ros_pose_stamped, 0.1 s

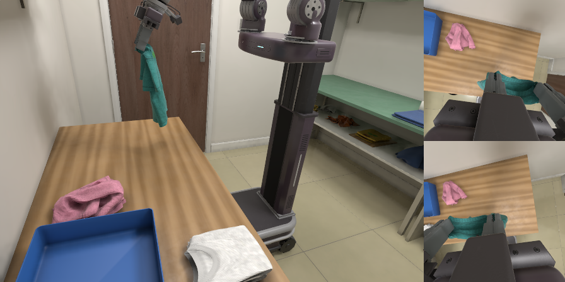R 624 -30 1208, 40 3 -91, -1 -100 -3, 5. L 631 84 1209, 41 -4 -91, -2 -100 3, 4. Base. Camera 739 1024 1326, -34 -82 -45, -93 36 5
right_pose: {position: {x: 0.6241, y: -0.0297, z: 1.2082}, orientation: {x: -0.978, y: 0.006, z: -0.206, w: 0.015}}
right_gripper: {position: 0.0045}
left_pose: {position: {x: 0.6312, y: 0.0841, z: 1.2088}, orientation: {x: 0.978, y: -0.008, z: 0.209, w: 0.018}}
left_gripper: {position: 0.0036}
base: {forward: 0.0000, left: 0.0000, turn_left: 0.000}

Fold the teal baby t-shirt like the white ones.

right_pose: {position: {x: 0.6444, y: -0.0351, z: 1.1966}, orientation: {x: -0.971, y: 0.007, z: -0.239, w: 0.021}}
right_gripper: {position: 0.0062}
left_pose: {position: {x: 0.6504, y: 0.0798, z: 1.1962}, orientation: {x: 0.970, y: -0.004, z: 0.242, w: 0.020}}
left_gripper: {position: 0.0051}
base: {forward: 0.0001, left: -0.0001, turn_left: 0.000}
